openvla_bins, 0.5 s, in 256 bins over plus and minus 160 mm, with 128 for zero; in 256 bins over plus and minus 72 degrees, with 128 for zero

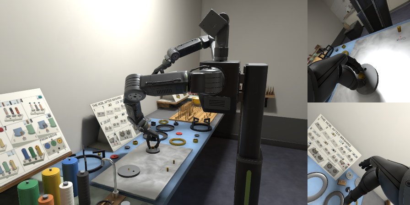R 33 -148 1563, 0 98 21, -93 -7 35, 81, tips 13 -10 103, 18 89 104, 3 89 105, -11 90 102, -24 88 86. L -5 248 1297, -1 98 21, -94 6 -34, 22, tips 12 -22 105, 20 -56 105, 5 -57 105, -8 -34 55, -18 -33 50. Base. Camera 555, 0 -98 -21

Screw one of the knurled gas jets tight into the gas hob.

128 128 128 128 128 128 255 128 128 128 128 128 128 128 128 128 128 128 128 128 128 128 128 127 128 129 41 109 67 128 127 128 128 128 128 128 128 128 128 128 128 128 128 128 128 128 128
